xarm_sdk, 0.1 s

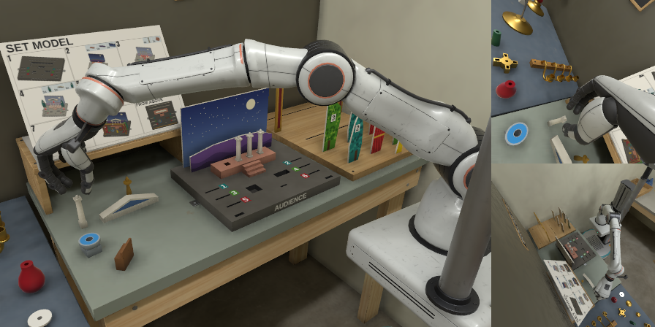R 569 685 922, 15 -12 -98, 70 71 2, 35, tips 21 38 177, 34 94 178, 9 94 178, -14 57 94, -30 55 85. Base. Camera -344 761 1436, 76 -44 -48, -50 -86 1
arm.set_servo_cartesian([569.4, 685.5, 921.8, 178.8, 11.0, 135.3])
arm.set_gripper_position(215)
arm.move_thumb(21.4, 38.4, 176.6)
arm.move_index(33.9, 94.2, 178.3)
arm.move_middle(8.6, 94.3, 178.3)
arm.move_ring(-14.0, 57.1, 94.1)
arm.move_little(-30.3, 55.3, 84.7)
base.move(0.0, 0.0, 0.0)

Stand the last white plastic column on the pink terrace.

arm.set_servo_cartesian([568.4, 684.1, 912.5, 178.8, 11.0, 135.3])
arm.move_thumb(21.5, 38.7, 176.6)
arm.move_index(33.7, 94.0, 178.2)
arm.move_middle(8.6, 93.9, 178.3)
arm.move_ring(-14.1, 57.2, 93.5)
arm.move_little(-30.0, 55.3, 84.8)
base.move(0.1, -0.1, 0.0)
